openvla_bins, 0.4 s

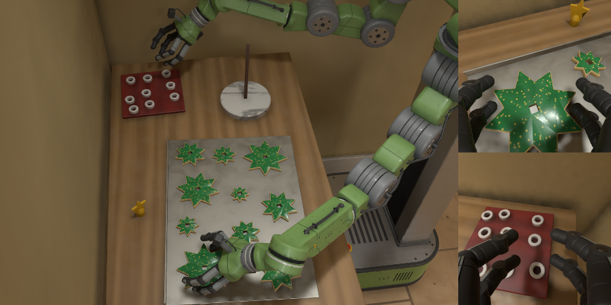R -209 -304 1596, -73 59 33, -33 -74 59, 38, tips 18 -27 147, 18 27 147, -18 27 147, -18 -27 147. L -66 261 1227, -73 21 65, 32 -73 60, 99, tips 18 58 147, 18 -57 147, -18 -57 147, -18 57 147. Base. Camera 2013, 1 -63 -78

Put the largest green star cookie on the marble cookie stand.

128 128 128 128 128 128 77 128 128 128 128 128 128 128 128 128 128 128 128 128 130 131 128 128 128 194 128 125 127 128 130 128 128 130 128 128 126 128 128 128 128
